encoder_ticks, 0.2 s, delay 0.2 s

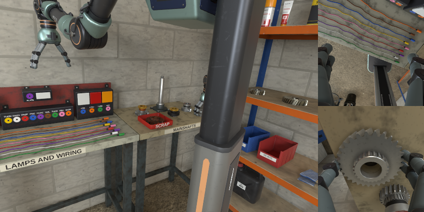R joints -19 47 52 68 -44 -105, 226 -637 17, 10 -2 -99, 40 92 2, 101, tips 0 -61 146, 12 57 147, -12 58 147. L joints 42 -6 73 -5 -115 92, 608 184 340, 0 0 -100, 0 -100 0, 126, tips 0 75 145, 12 -74 147, -12 -74 147. Torso joints 917. Base. Camera -284 598 449, 56 -77 -30, -80 -60 6
1837,2578,2641,2825,1551,856,101,0,-61,146,12,57,147,-12,58,147,2527,1974,2873,1988,743,3097,126,0,75,145,12,-74,147,-12,-74,147,917,0,0,2048

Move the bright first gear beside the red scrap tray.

1785,2612,2712,2829,1552,915,86,0,-31,146,12,34,147,-12,36,147,2524,1977,2876,1991,743,3096,126,0,75,145,12,-74,147,-12,-74,147,918,0,0,2048
